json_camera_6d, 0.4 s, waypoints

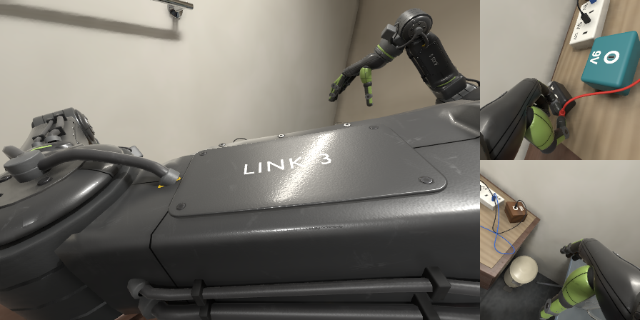R 347 -190 686, -5 93 37, -67 -31 68, 96, tips 15 -12 123, 21 106 124, 4 106 125, -13 107 122, -28 104 102. L -312 95 519, -23 90 36, 1 38 -93, 1, tips 17 -34 107, 19 -54 109, 6 -45 62, -10 -43 56, -22 -42 50. Base. Camera 378, 5 -93 -38
{"right": {"position": [0.347, -0.190, 0.686], "rotation": [-0.741, 0.217, -0.635, -0.670, -0.309, 0.675], "gripper": 0.096, "thumb": [0.015, -0.012, 0.123], "index": [0.021, 0.106, 0.124], "middle": [0.004, 0.106, 0.125], "ring": [-0.013, 0.107, 0.122], "little": [-0.028, 0.104, 0.102]}, "left": {"position": [-0.312, 0.095, 0.519], "rotation": [0.974, 0.204, 0.098, 0.014, 0.377, -0.926], "gripper": 0.001, "thumb": [0.017, -0.034, 0.107], "index": [0.019, -0.054, 0.109], "middle": [0.006, -0.045, 0.062], "ring": [-0.010, -0.043, 0.056], "little": [-0.022, -0.042, 0.050]}, "base": [0.000, 0.000, 0.000]}

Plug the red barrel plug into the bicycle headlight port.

{"right": {"position": [0.347, -0.190, 0.686], "rotation": [-0.741, 0.215, -0.636, -0.670, -0.309, 0.675], "gripper": 0.096, "thumb": [0.015, -0.012, 0.123], "index": [0.021, 0.106, 0.124], "middle": [0.004, 0.106, 0.125], "ring": [-0.013, 0.107, 0.122], "little": [-0.028, 0.104, 0.102]}, "left": {"position": [-0.320, 0.079, 0.532], "rotation": [0.957, -0.113, 0.267, 0.290, 0.368, -0.883], "gripper": 0.000, "thumb": [0.018, -0.045, 0.100], "index": [0.021, -0.041, 0.101], "middle": [0.006, -0.045, 0.062], "ring": [-0.010, -0.044, 0.056], "little": [-0.022, -0.042, 0.050]}, "base": [0.000, 0.000, 0.000]}
